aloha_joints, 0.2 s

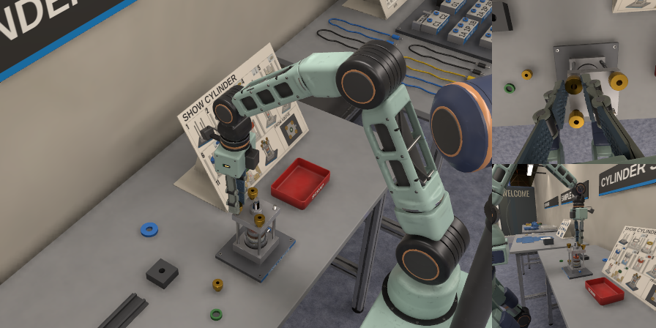R joints 4 23 0 106 0 51 -13, 492 -39 188, -1 0 -100, 15 -99 0, 23. Torso joints 371. Camera -104 858 1289, 40 -62 -67, -85 -53 -1
[0.076, 0.403, -0.008, 1.857, -0.003, 0.887, -0.228, 0.17, 0.371]

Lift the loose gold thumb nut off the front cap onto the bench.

[0.161, 0.403, 0.094, 1.853, -0.049, 0.896, -0.674, 0.10, 0.372]
